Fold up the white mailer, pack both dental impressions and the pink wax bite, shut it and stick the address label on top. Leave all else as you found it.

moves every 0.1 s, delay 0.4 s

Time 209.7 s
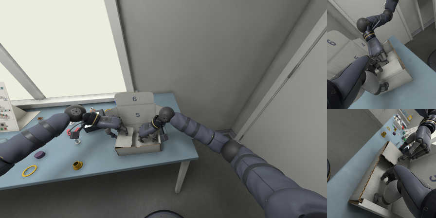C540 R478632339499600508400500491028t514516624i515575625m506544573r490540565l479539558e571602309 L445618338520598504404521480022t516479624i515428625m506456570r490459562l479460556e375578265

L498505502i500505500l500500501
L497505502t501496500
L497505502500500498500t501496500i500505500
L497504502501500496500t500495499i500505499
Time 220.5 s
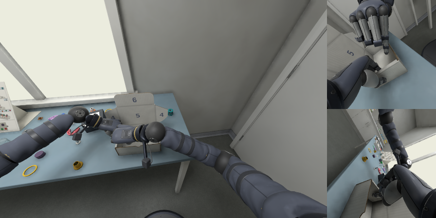C540 R448610324459582540409463481000t521544580i517547624m506544574r490540567l478539560e561612302 L442624338512599504402512484000t514463626i516445624m506454561r489457556l478458551e376578267

hold
hold
hold
R499502505
R499503506
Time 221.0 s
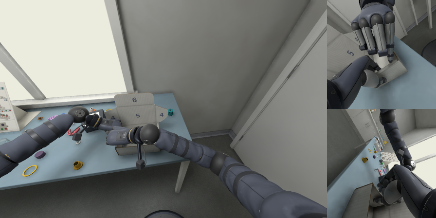C540 R444612323458582539409463481000t521544580i517547624m506544574r490540567l478539560e558613302 L442624338512599504402512484000t514463626i516445624m506454561r489457556l478458551e376578267

hold
hold
R500505504
R500509504 L500520501
R499511503 L500520501498500499500
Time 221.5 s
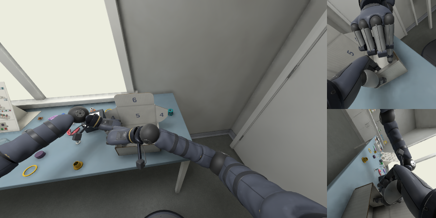C540 R444612324458582539409462481000t521544580i517547624m506544574r490540567l478539560e558612302 L442624338512599504402512484000t514463626i516445624m506454561r489457556l478458551e376578267

R499510503
R499510503
R500513503 L500520501497500499500
R499515504
